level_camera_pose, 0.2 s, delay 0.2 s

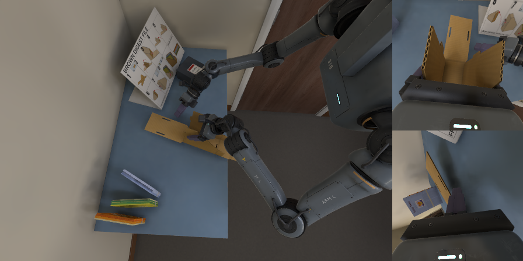R -72 969 484, -58 57 -58, 38 82 43, 0. L 13 859 360, -67 71 23, 33 0 95, 88. Base. Camera 1828, 2 93 38, 100 -2 0
R482742371442557442538582543000 L503715340433571523533500595088 B500500500

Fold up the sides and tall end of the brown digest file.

R481743375437553443537585538000 L504707339435571526538500593087
